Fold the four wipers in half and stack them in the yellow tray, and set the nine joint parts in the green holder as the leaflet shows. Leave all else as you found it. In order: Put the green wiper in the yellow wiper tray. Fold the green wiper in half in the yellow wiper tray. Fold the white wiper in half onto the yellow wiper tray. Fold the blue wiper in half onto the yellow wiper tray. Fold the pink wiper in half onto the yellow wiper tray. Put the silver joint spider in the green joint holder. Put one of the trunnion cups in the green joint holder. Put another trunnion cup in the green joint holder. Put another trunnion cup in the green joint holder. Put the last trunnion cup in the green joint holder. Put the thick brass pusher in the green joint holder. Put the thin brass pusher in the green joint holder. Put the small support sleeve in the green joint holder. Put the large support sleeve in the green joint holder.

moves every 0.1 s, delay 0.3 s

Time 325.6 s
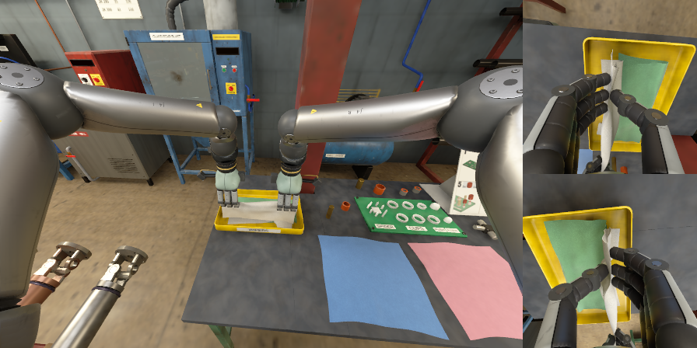C537 R522614356500600500492500400000t500490643i523509647m500508644r477508647e572516303 L473613359499600500508500600000t500509644i523492647m500492645r477492647e419517314 E506537

hold
hold
hold
hold
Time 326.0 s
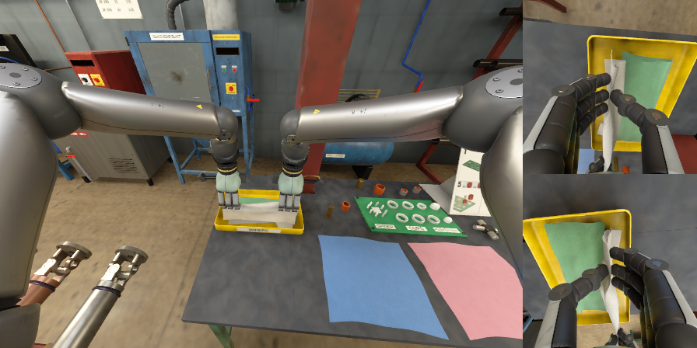C537 R522614355500600500492500400000t500490643i523509647m500508644r477508647e572516303 L473613358499600500508500600000t500509644i523492647m500492645r477492647e419517314 E506537

hold
hold
R501501501 L500501501
R501502504 L501502504
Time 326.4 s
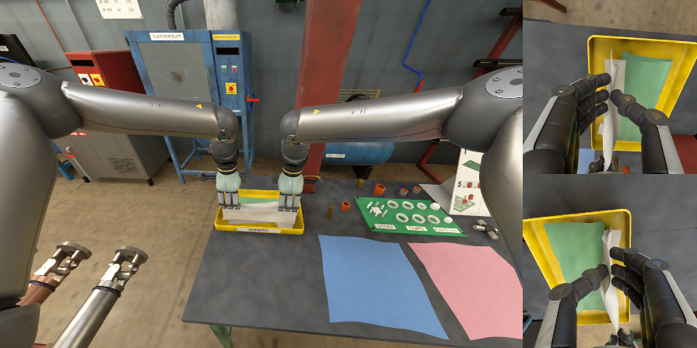C537 R522614355500600500492500400000t500490643i523509647m500508644r477508647e572516303 L473613358499600500508500600000t500509644i523492647m500492645r477492647e419517314 E506537

R501504507 L502504508
R502505509 L502506510
R502507510 L502507510499500500500
R502508510499500500500 L501508510
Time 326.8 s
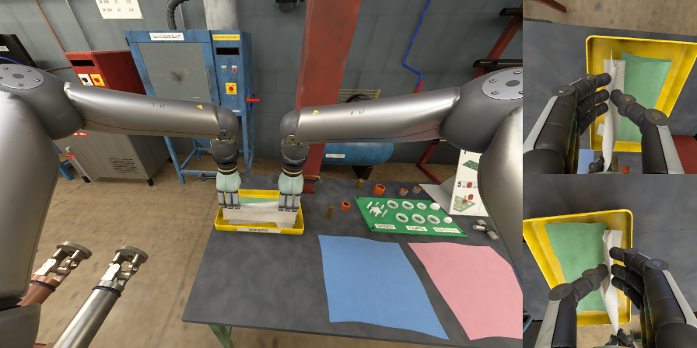C537 R523615357500600500492500400000t500490643i523509647m500508644r477508647e571517304 L473613359499600500508500600000t500509644i523492647m500492645r477492647e420518315 E506537

R502509509 L501509509499500500500
R501508508499500500500 L501509508499500500500
R501508508499500500500 L501509508499500500500
R501509508498500500500 L501509508499500500500
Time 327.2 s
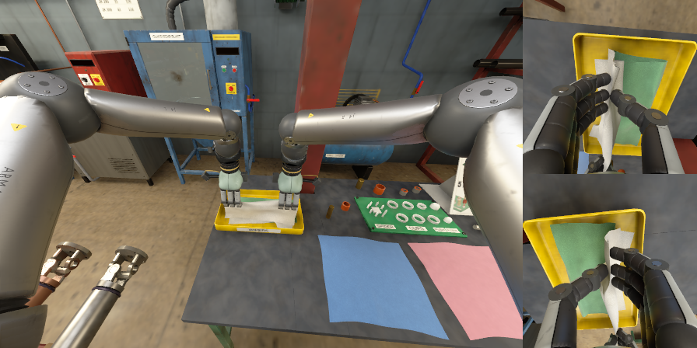C537 R523618361500600499492499400000t500490643i523509647m500508644r477508647e569520306 L474617364499600499508501600000t500509644i523492647m500492645r477492647e423520316 E506537

R501510508 L501509508499500500500
R501509508499500500500 L501509508499500500500
R502509508499500500500 L502509509498500500500
R502509509498500500500 L502509509498500500500
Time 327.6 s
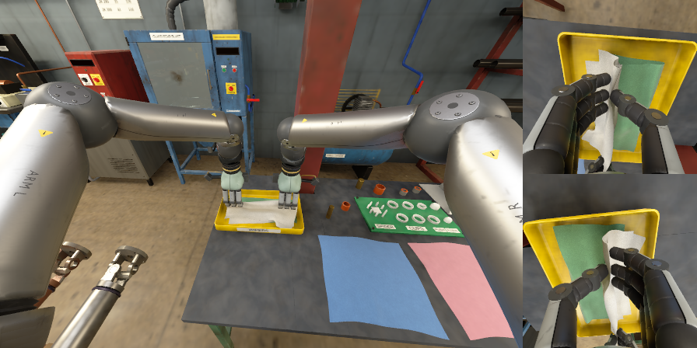C537 R523622365500600496492496400000t500490643i523509647m500508644r477508647e563525308 L474621368499600496508504600000t500509644i523492647m500492645r477492647e428524319 E506537

R502510509498500500500 L501509509498500501500
R501509509498500500500 L501509509498500501500
R501509509498500501500 L501509509498500500500
R501509509 L501508509499500500500
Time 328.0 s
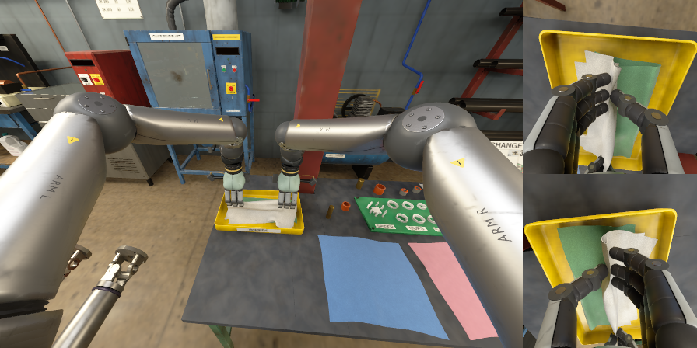C537 R524627370500600493492493401000t500490643i523509647m500508644r477508647e558530310 L475626373499600493508507599000t500509644i523492647m500492645r477492647e434528321 E506537

R501508508499500500500 L501508507499500500500
R501506506498500500500e478522503 L501506506498500500500e516516504
R501505504 L501505504e515516504
R501504503 L501504503
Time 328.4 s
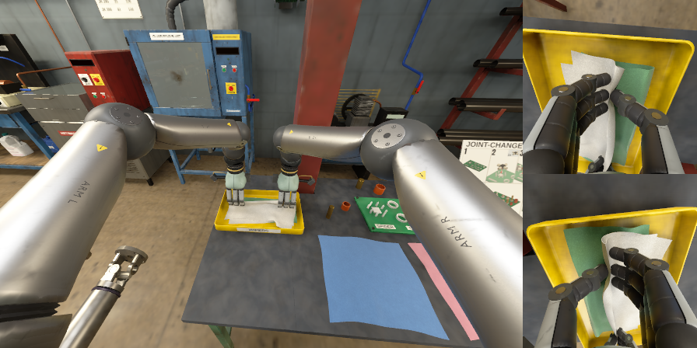C537 R524631374499600490492490401000t500490643i523509647m500508644r477508647e551536311 L475630377499600490508510599000t500509644i523492647m500492645r477492647e440533323 E506537

hold
L500499499
hold
hold
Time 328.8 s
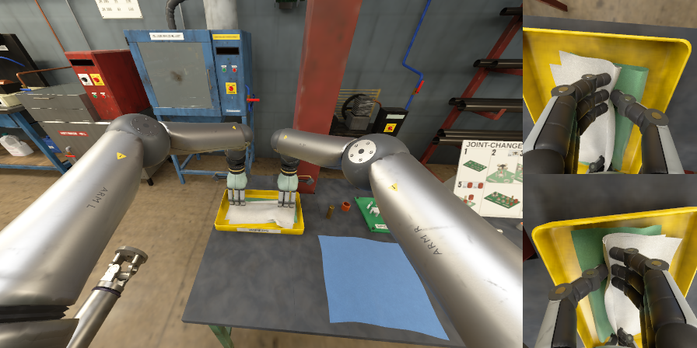C537 R525634377499599488493488401000t500490643i523509647m500508644r477508647e547541312 L476632379499599488508512599000t500509644i523492647m500492645r477492647e443537323 E506537

hold
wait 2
R502499497
hold
R501499497
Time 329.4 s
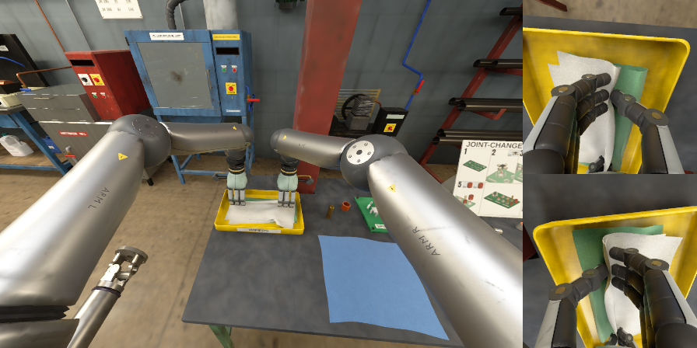C537 R525633377499599489492489401000t500490643i523509647m500508644r477508647e547541312 L476632380499599489508511599000t500509644i523492647m500492645r477492647e443537324 E506537

hold
hold
hold
hold
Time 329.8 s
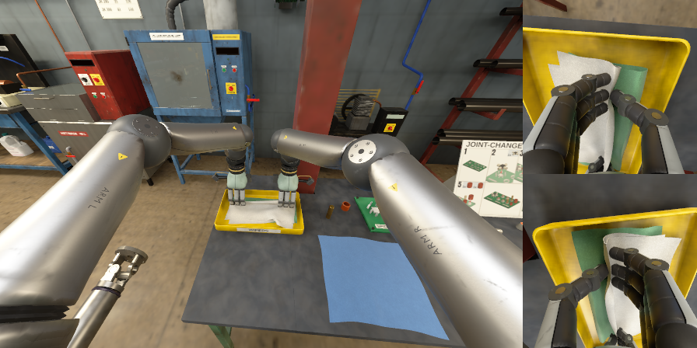C537 R525633376499599489492489401000t500490643i523509647m500508644r477508647e548541312 L476632380499599489508511599000t500509644i523492647m500492645r477492647e443537324 E506537

hold
R501500499t500493502i500506500m500508503r500507500 L500499499t500506501i500495500m500495502r500496500
R501500500t500488503i500510500m500514504r500510500 L500499500t500511501i500492500m500490502r500492500
R501499501t500486503i500510500m500516504r500510500 L500499502t500516501i500489500m500486502r500490500
R501499503502500500500t500492501m500508501 L500499504502500500500t500510500i500492500m500491500r500492500
R501499505504500500500t500498500m500501500 L501499506504500500500t500504500m500497500
R502499507505500499500m500498499 L501499507505500500500
R502498507505500499500 L501497508505500500500
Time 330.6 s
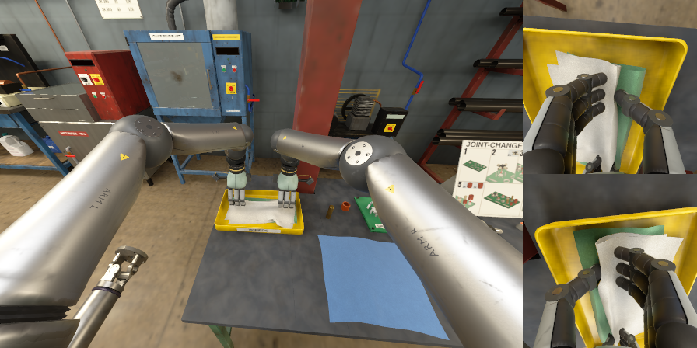C537 R525633377499599489492489401019t500481645i523516647m500518647r477516647e546542312 L476632380499599489508512599015t500517645i523486646m500484647r477486646e444537324 E506537

R501496506505500500500 L501495507505500499500
R501491505506500500500 L501491505506500499500
R501486502506500500500 L500487502506500500500
R501480497505500500500e514489499 L500480498505500500500
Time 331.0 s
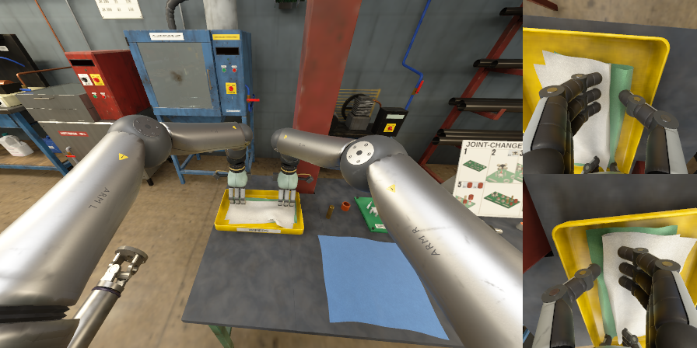C537 R525633382500600496492496400023t500479645i523519647m500519647r477519647e548541312 L476632385499600496508504600023t500521645i523481646m500481647r477481647e442536324 E506537

R501475492504500500500e513488499 L500475495504500500500
R500469487 L500469489
R499467480 L499468481
R499468472498500500500e515473491 L498468473499500500500
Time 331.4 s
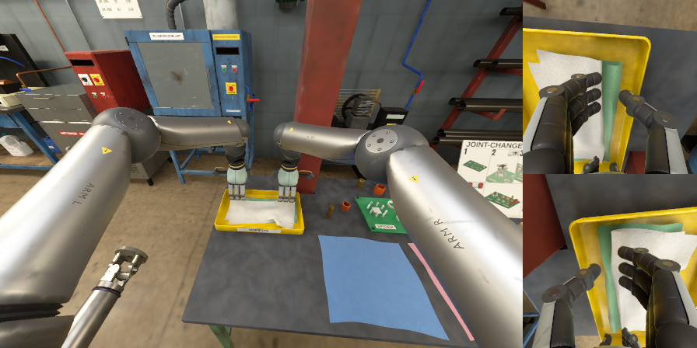C537 R525627382500600504493504400023t500479645i523519647m500519646r477519647e556534311 L476625386500600504508496600023t500521645i523481646m500481647r477481647e436530322 E506537

R499473467497500500500e513476491 L498473469497500500500
R499481471496500500500 L498480473496500500500
R500489480 L499488480496500500500
R500495490498500500500 L500495489
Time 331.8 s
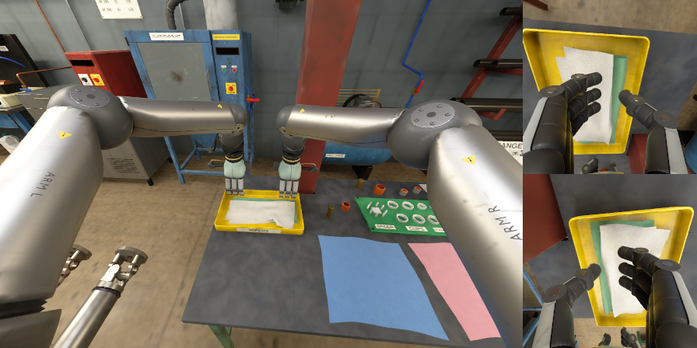C537 R525613373500600504493504400023t500479645i523519647m500519646r477519647e564522307 L475613377500600504508496600023t500521645i523481646m500481647r477481647e428521318 E506537

hold
R500499498
R500499498
hold
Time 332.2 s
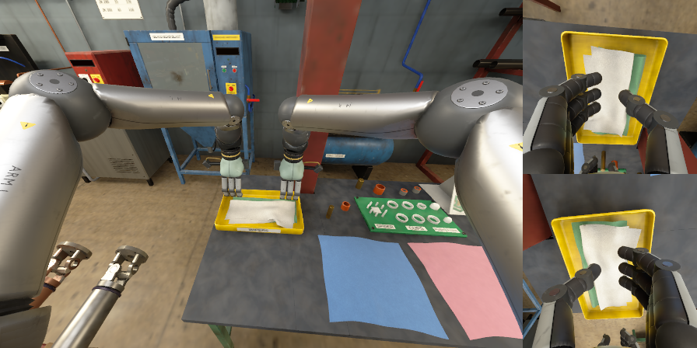C537 R524609367500600501493501400023t500479645i523519647m500519646r477519647e566520306 L475608370500600500508500600023t500521645i523481646m500481647r477481647e426519317 E506537

hold
R507499491t500497500i500503500m500503500r500503500 L507499491t500503500i500496500m500497500r500496500
R514500482t500494500i500506500m500506500r500507500 L514499483t500507500i500493500m500493500r500493500
R523499472499501500500t500490500i500510500m500510500r500510500 L524498473t500510500i500490500m500490500r500490500
R530499466r500509500 L530499467499500500500i500492500r500492500
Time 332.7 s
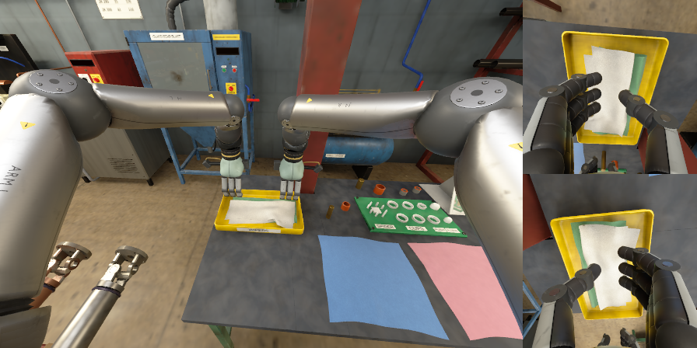C537 R524609367500600500493500400023t500479645i523519647m500519646r477519647e566520306 L475608370500600500508500600023t500521645i523481646m500481647r477481647e426519317 E506537

R533500465i500506500 L533500466t500506500e515492499
R534501465 L534501466499501500500e519488497
R534501466499501500500 L535500467e520493499
R533501468 L535501469e520500502
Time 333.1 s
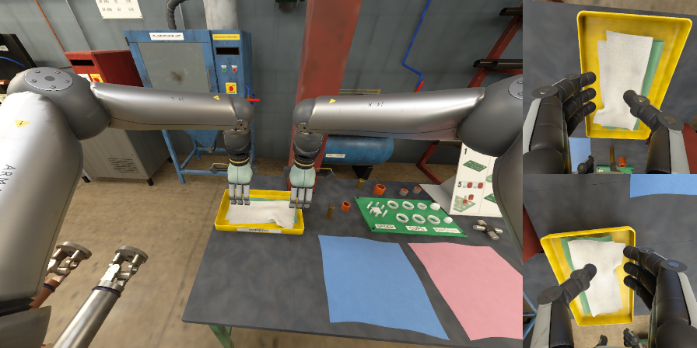C537 R535609354500600500492500400040t500471645i523528647m500528647r477528647e586517300 L485608358500600499508501600040t500530645i523471647m500472647r477472647e429517316 E506537

R534501470 L535502470499500499500e522502503
R535501471499500500500 L535502472499501499500
R536502472498501500500 L536501472499501500500
R537503473e530504475 L537503473498501500500
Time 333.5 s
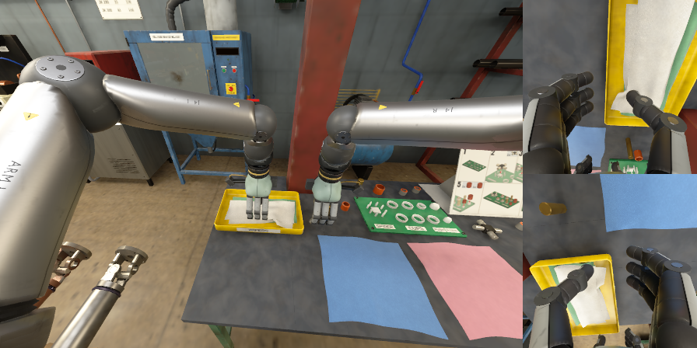C537 R547610342500600499491499400043t500469645i523530647m500529647r477530647e599517293 L498609346499600499509501600043t500532645i523470647m500471647r477470647e435515316 E506537

R539504474498501500500e529505473 L539505474
R540506475e529508472 L541506476498501499500
R540508476498501500500 L541507477
R540509476 L541509477499501500500
